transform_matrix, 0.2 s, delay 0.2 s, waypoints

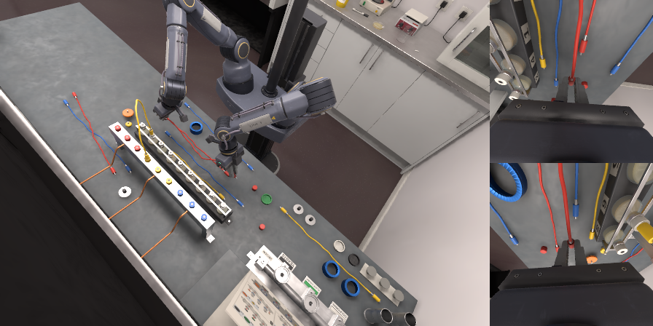R 490 -185 88, 3 -35 -94, 100 7 0, 11. L 464 213 89, -2 35 -94, -100 -7 0, 11. Base. Camera 904 463 956, -49 -24 -84, -67 72 18
right matrix: -0.063 0.998 0.025 0.490 0.935 0.068 -0.348 -0.185 -0.349 0.002 -0.937 0.088; gripper: 0.011
left matrix: 0.063 -0.998 -0.019 0.464 -0.936 -0.066 0.346 0.213 -0.347 -0.004 -0.938 0.089; gripper: 0.011
base: 0.000 0.000 0.000

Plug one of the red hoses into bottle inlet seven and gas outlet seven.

right matrix: -0.012 1.000 0.024 0.494 0.999 0.013 -0.047 -0.174 -0.047 0.023 -0.999 0.133; gripper: 0.000
left matrix: 0.237 -0.970 0.058 0.470 -0.970 -0.233 0.070 0.177 -0.055 -0.073 -0.996 0.129; gripper: 0.000
